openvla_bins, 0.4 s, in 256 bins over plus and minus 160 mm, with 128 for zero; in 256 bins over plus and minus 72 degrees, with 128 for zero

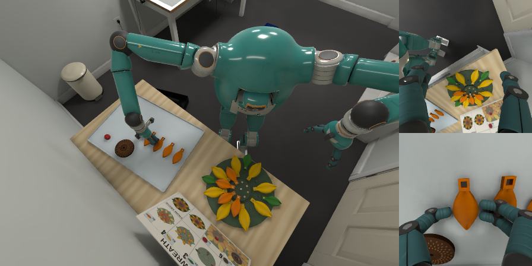R -279 37 1022, 4 42 91, 85 46 -26, 45, tips 0 -32 130, 12 31 131, -12 30 131. L 439 53 674, 6 42 90, 24 87 -42, 126, tips 0 75 145, 12 -74 147, -12 -74 147. Base. Camera 1711, -5 -43 -90

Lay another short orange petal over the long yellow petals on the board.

128 128 129 128 128 128 81 128 131 128 128 124 128 128 124 128 128 128 128 128 128 128 255 128 128 128 128 128 128 128 128 128 128 128 128
